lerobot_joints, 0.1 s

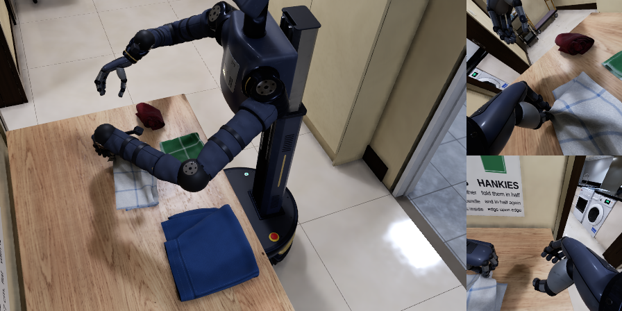R joints 37 45 -35 131 33 -81 84, 515 -141 968, 23 49 -84, 95 -31 8, 48, tips 15 15 124, 21 78 125, 4 78 125, -13 79 121, -27 81 109. L joints 70 31 -78 83 97 -60 -43, 552 45 852, 1 0 -100, -5 100 0, 0, tips 13 -39 124, 22 -49 125, 2 -48 125, -12 -47 121, -27 -48 109. Torso joints 654. Base. Camera 552 1165 2046, -25 -62 -74, -95 31 6
{"right_j1.pos": 36.7, "right_j2.pos": 45.2, "right_j3.pos": -35.4, "right_j4.pos": 131.3, "right_j5.pos": 32.9, "right_j6.pos": -81.4, "right_j7.pos": 83.7, "right_grip.pos": 50, "right_thumb_x.pos": 15.3, "right_thumb_y.pos": 15.0, "right_thumb_z.pos": 124.1, "right_index_x.pos": 20.9, "right_index_y.pos": 78.4, "right_index_z.pos": 125.3, "right_middle_x.pos": 4.1, "right_middle_y.pos": 78.0, "right_middle_z.pos": 125.3, "right_ring_x.pos": -12.5, "right_ring_y.pos": 78.6, "right_ring_z.pos": 121.5, "right_little_x.pos": -27.2, "right_little_y.pos": 80.9, "right_little_z.pos": 108.9, "left_j1.pos": 70.1, "left_j2.pos": 30.7, "left_j3.pos": -78.2, "left_j4.pos": 82.7, "left_j5.pos": 97.0, "left_j6.pos": -60.0, "left_j7.pos": -43.4, "left_grip.pos": 0, "left_thumb_x.pos": 13.0, "left_thumb_y.pos": -38.6, "left_thumb_z.pos": 124.5, "left_index_x.pos": 22.4, "left_index_y.pos": -49.4, "left_index_z.pos": 125.4, "left_middle_x.pos": 1.9, "left_middle_y.pos": -48.4, "left_middle_z.pos": 125.2, "left_ring_x.pos": -12.4, "left_ring_y.pos": -46.6, "left_ring_z.pos": 121.5, "left_little_x.pos": -27.2, "left_little_y.pos": -48.5, "left_little_z.pos": 109.3, "t1.pos": 653.6, "forward.pos": 0.0, "left.pos": 0.0, "turn_left.pos": 0.0}

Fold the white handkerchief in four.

{"right_j1.pos": 36.5, "right_j2.pos": 45.2, "right_j3.pos": -35.5, "right_j4.pos": 131.2, "right_j5.pos": 32.7, "right_j6.pos": -81.2, "right_j7.pos": 83.7, "right_grip.pos": 50, "right_thumb_x.pos": 15.4, "right_thumb_y.pos": 14.8, "right_thumb_z.pos": 124.1, "right_index_x.pos": 20.8, "right_index_y.pos": 78.4, "right_index_z.pos": 125.3, "right_middle_x.pos": 4.1, "right_middle_y.pos": 78.1, "right_middle_z.pos": 125.3, "right_ring_x.pos": -12.5, "right_ring_y.pos": 79.3, "right_ring_z.pos": 121.5, "right_little_x.pos": -27.7, "right_little_y.pos": 80.4, "right_little_z.pos": 108.9, "left_j1.pos": 73.7, "left_j2.pos": 32.4, "left_j3.pos": -78.1, "left_j4.pos": 86.0, "left_j5.pos": 97.7, "left_j6.pos": -61.2, "left_j7.pos": -37.9, "left_grip.pos": 0, "left_thumb_x.pos": 19.6, "left_thumb_y.pos": -71.8, "left_thumb_z.pos": 108.5, "left_index_x.pos": 18.2, "left_index_y.pos": -29.2, "left_index_z.pos": 116.0, "left_middle_x.pos": 4.5, "left_middle_y.pos": -39.3, "left_middle_z.pos": 121.0, "left_ring_x.pos": -12.4, "left_ring_y.pos": -46.5, "left_ring_z.pos": 121.5, "left_little_x.pos": -27.1, "left_little_y.pos": -48.5, "left_little_z.pos": 109.3, "t1.pos": 654.9, "forward.pos": 0.0, "left.pos": 0.0, "turn_left.pos": 0.0}
